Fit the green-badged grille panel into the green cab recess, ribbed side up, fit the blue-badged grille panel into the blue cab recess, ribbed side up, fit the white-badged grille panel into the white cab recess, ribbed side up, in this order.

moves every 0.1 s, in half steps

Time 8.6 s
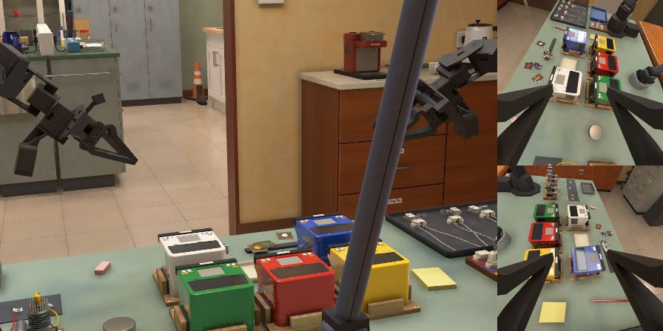C514 R558560532424565498475474593066 L454562507574564520533492406066

R498490500502500502482 L502486500504500499500
R486498504
R467508513500498498500
R443524526499496494500
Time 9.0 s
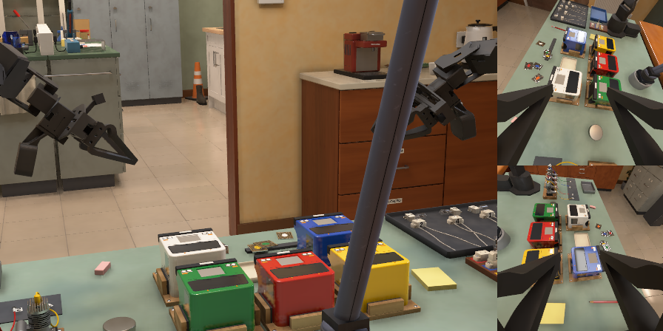C514 R556562533424565497474474593048 L454562507574564520533492406066

R418536537497494490500
R403546544496492488500
R393552547494492487500
R389556546494492487500
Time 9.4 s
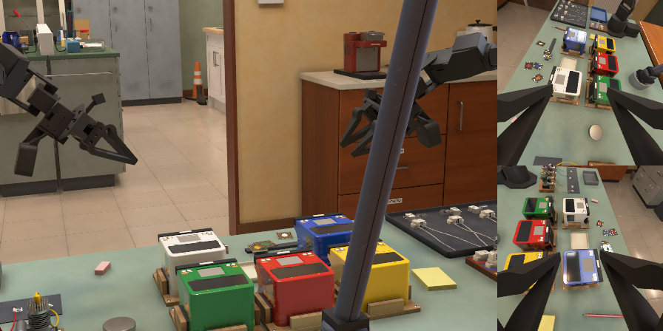C514 R543570539430571492469479593048 L454562507574564520533492406066

R389558544494492487500
R389558542494492487500
R385558544494492487500
R385556544496492484500
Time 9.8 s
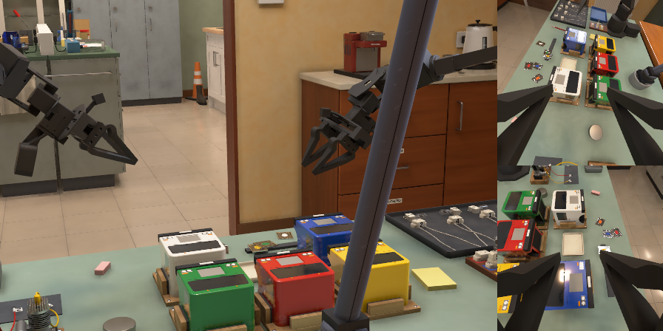C514 R526580546436576487464486592048 L454562507574564520533492406066

R387556542496492484500
R387554542496492484500
R385554544496492486500
R385554546496492486500
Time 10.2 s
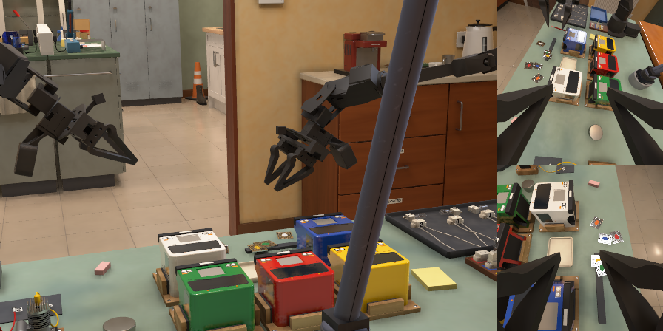C514 R509590553444581482459492591048 L454562507574564520533492406066

R387556546498494486500
R393552541498494486500
R402544534498494488500
R421534525499494490500
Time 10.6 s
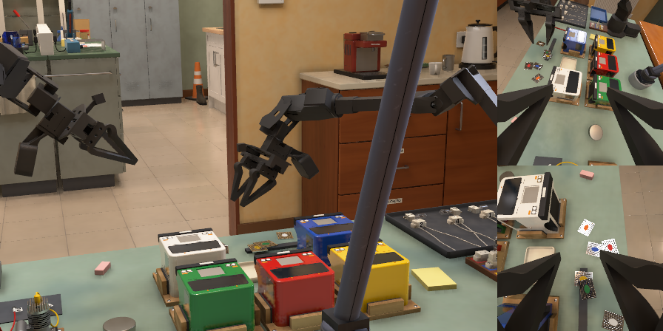C514 R495598559451585479457497590048 L454562507574564520533492406066

R440524518
R459512514501496496500
R473500510
R484492504
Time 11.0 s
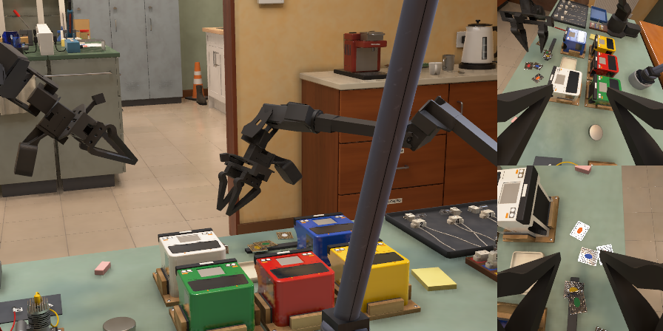C514 R487604561455587478455500589048 L454562507574564520533492406066

hold
hold
hold
R509464507507498505492
R527450517513496506500
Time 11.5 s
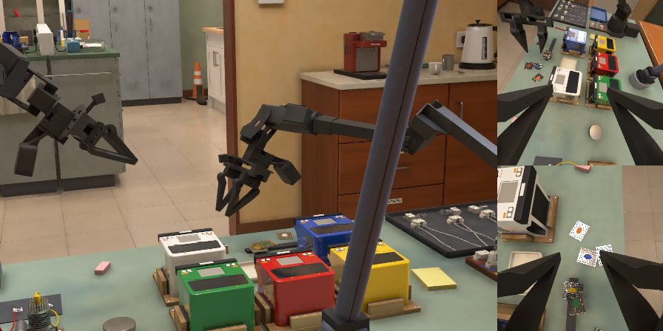C514 R487605561456587478454500589044 L454562507574564520533492406066

R550452525519494503500
R567442535524492501500
R578456538526492498500
R580476535527490494500
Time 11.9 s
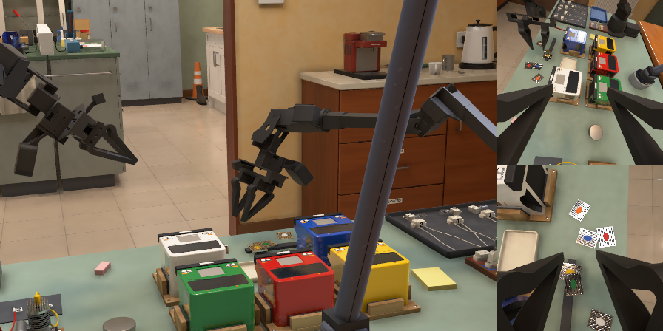C514 R496609565462591482450496586040 L454562507574564520533492406066

R569488533526490496500
R554494527524490497500
R534512515518492496500
R519524503511494494500
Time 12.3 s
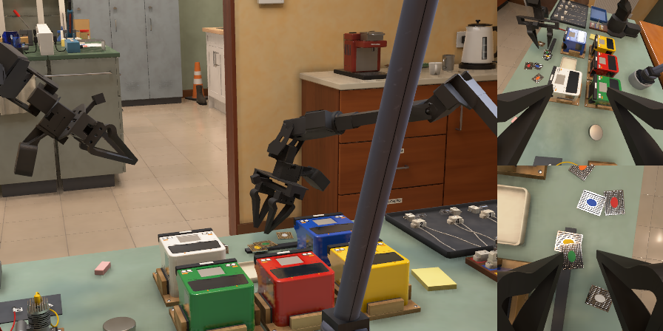C514 R507617568470595489444492583040 L454562507574564520533492406066

R506514499
R497504496506496501500
hold
hold
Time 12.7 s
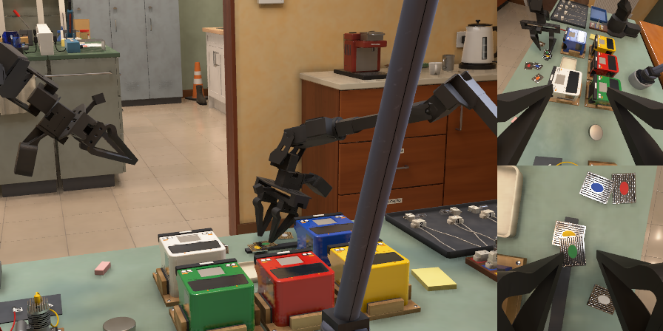C514 R508620568472596491443491582040 L454562507574564520533492406066

hold
hold
R494462497503498508500
R493442493506496511500
R491436491506494511500
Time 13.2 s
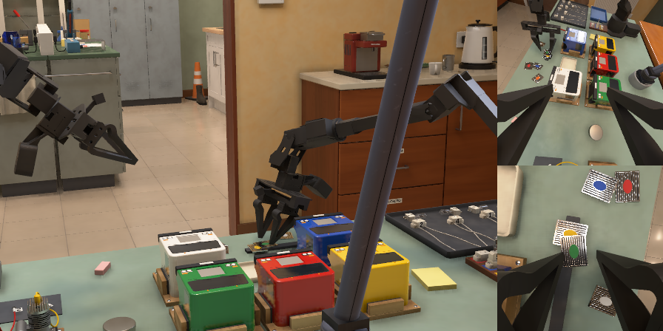C514 R509621567472596490442492581040 L454562507574564520533492406066

R489432493
R487434496
R490438497508498511500
hold
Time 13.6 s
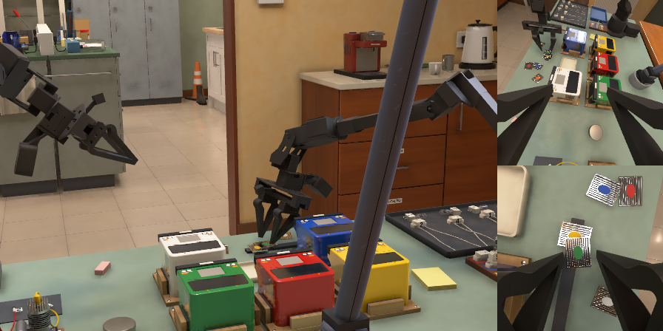C514 R509620566472595490441491580040 L454562507574564520533492406066

hold
hold
hold
R491464505503500508500
R491484509501500504500
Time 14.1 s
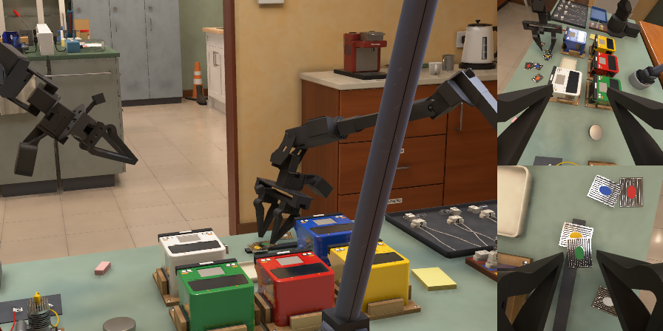C514 R509620566472595490441491580040 L454562507574564520533492406066

R493492509
R493496509
R495498507500500502500
hold
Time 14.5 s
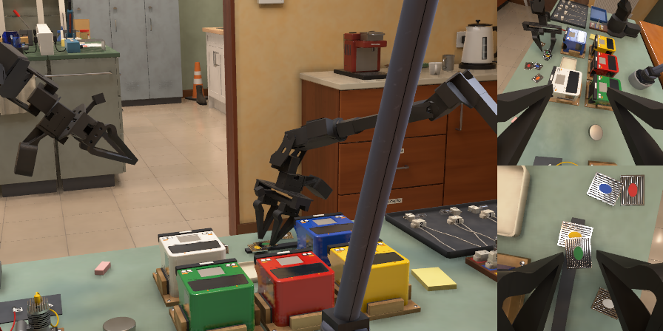C514 R509621566472595489441492580040 L454562507574564520533492406066

hold
hold
R495488507
R495490505
hold
hold
R495490505
hold
hold
R495490505
hold
hold
R495490505
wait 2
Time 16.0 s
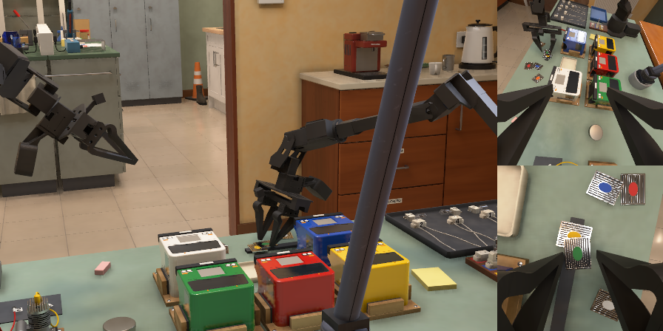C514 R508621566472595489441491580040 L454562507574564520533492406066

R495490505503500504490
hold
R495490505
R497490505500500502497
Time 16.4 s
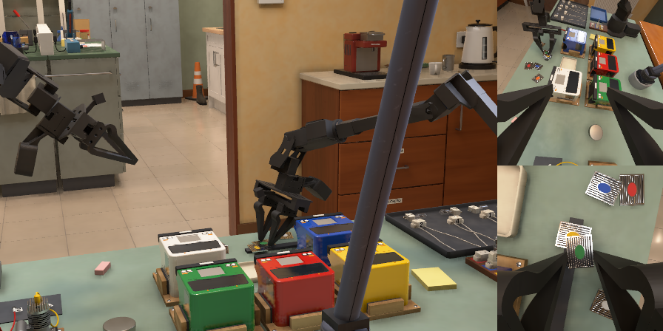C514 R508622567472595490441491580031 L454562507574564520533492406066

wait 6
R492464503503500506500
R492438503505500507500
R488414504507502509500
R486388500
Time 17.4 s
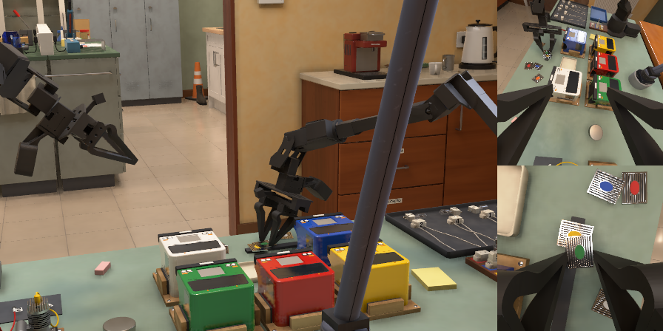C514 R509622566473596489441493580031 L454562507574564520533492406066

R481364478510504511500
R479354450510506511500
R473362419508508511500
R469380393507510509500
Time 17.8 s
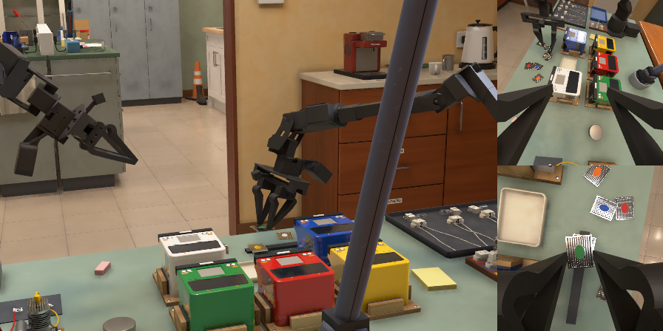C514 R507610561472596491444491582031 L454562507574564520533492406066

R467398377507510509500
R466408369507510507500
R465410365505508507500
R467410365505508507500
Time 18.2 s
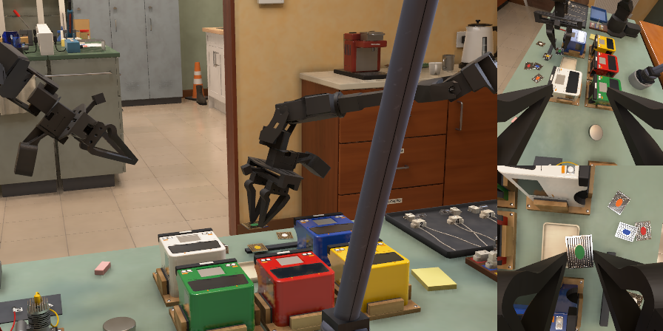C514 R503603544473596494449491586031 L454562507574564520533492406066

R465406365503508510500
R463404366503508510500
R464422368503510508500
R466438369505510503500
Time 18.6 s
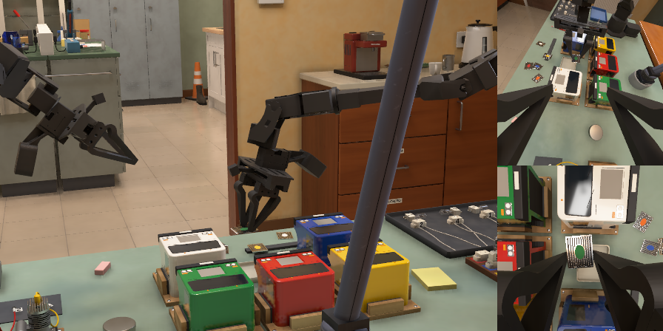C514 R498597521475597496455492589031 L454562507574564520533492406066

R468440367505510503500
R468440367503508504500
R469454375503508504500
R473474391502506502500
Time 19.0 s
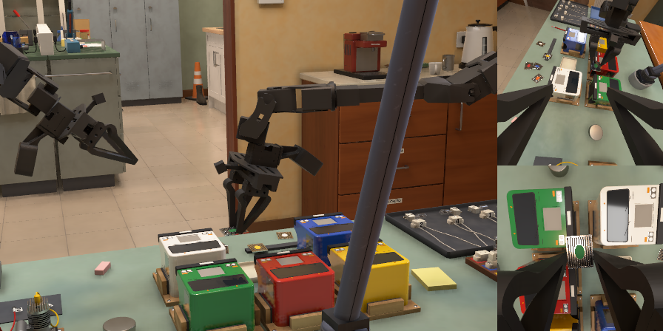C514 R494591501475597499461491591031 L454562507574564520533492406066

R479498418502504502500
R486514445502504500500
R492514471
R492506487
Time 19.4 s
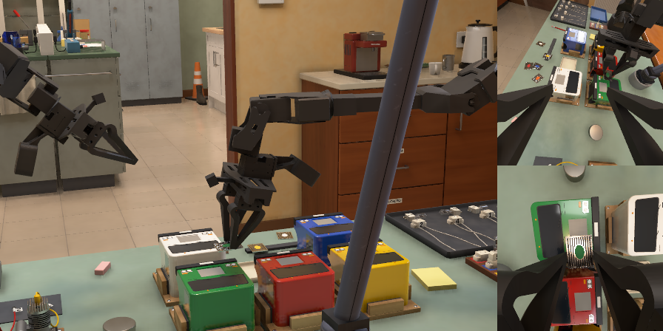C514 R492594491477597500463491592031 L454562507574564520533492406066

R493496495
hold
hold
hold
R483490496497500506500
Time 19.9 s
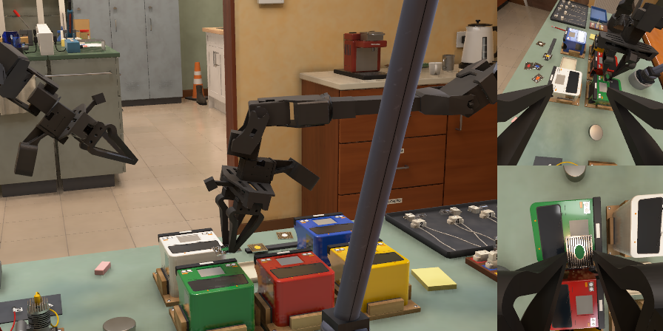C514 R492594490476597501463490592031 L454562507574564520533492406066

R469492496495502509500
R457498494491502511500
R455506494492502513500
R465516495
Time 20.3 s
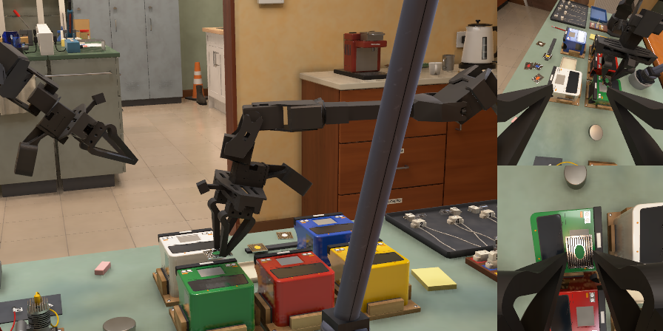C514 R487596489474596498464492593031 L454562507574564520533492406066

R477518497495500507500
R488506498
R492494501499500506500
R494486503499500506500
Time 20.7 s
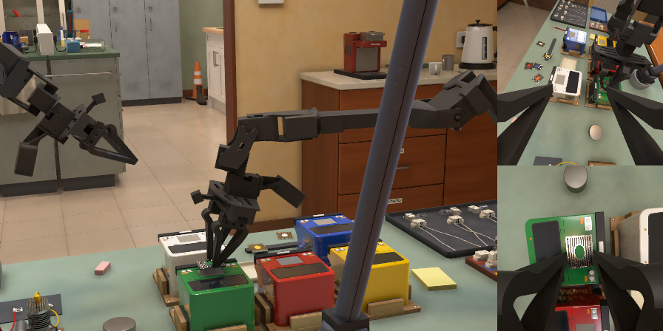C514 R485599489472596496464493593031 L454562507574564520533492406066

R496484503
hold
hold
R496472501501500508500
R498466498503500510500
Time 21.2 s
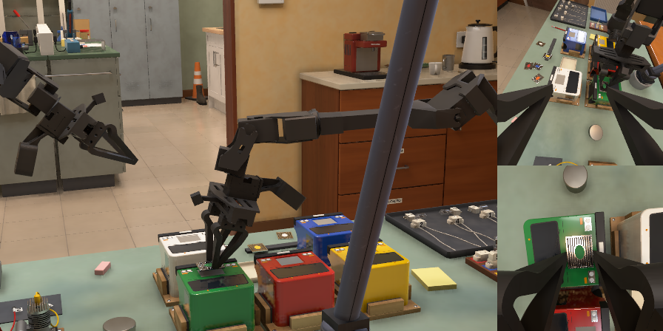C514 R485600489472596496464493593031 L454562507574564520533492406066

R498462498
R498458498504500512500
R496464501501500510500
R496474503501500508500
